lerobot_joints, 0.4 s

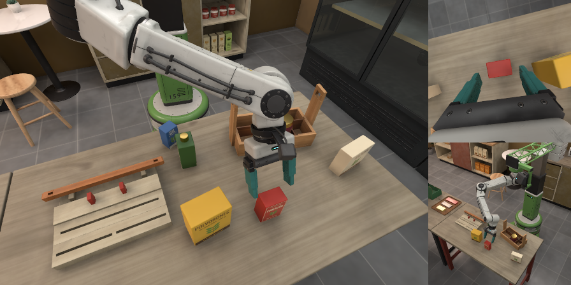R joints 27 88 -109 92 -116 59 68, 873 155 116, 40 5 -91, 13 -99 0, 83. Torso joints 500. Base. Camera 1107 -31 571, -64 14 -75, 23 97 -1
{"j1.pos": 27.3, "j2.pos": 88.1, "j3.pos": -109.4, "j4.pos": 91.6, "j5.pos": -116.1, "j6.pos": 59.5, "j7.pos": 67.7, "grip.pos": 88, "t1.pos": 500.0, "forward.pos": 0.0, "left.pos": 0.0, "turn_left.pos": 0.0}

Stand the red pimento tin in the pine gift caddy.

{"j1.pos": 26.8, "j2.pos": 87.2, "j3.pos": -109.8, "j4.pos": 90.3, "j5.pos": -116.7, "j6.pos": 58.8, "j7.pos": 67.4, "grip.pos": 88, "t1.pos": 500.0, "forward.pos": 0.0, "left.pos": 0.0, "turn_left.pos": 0.0}
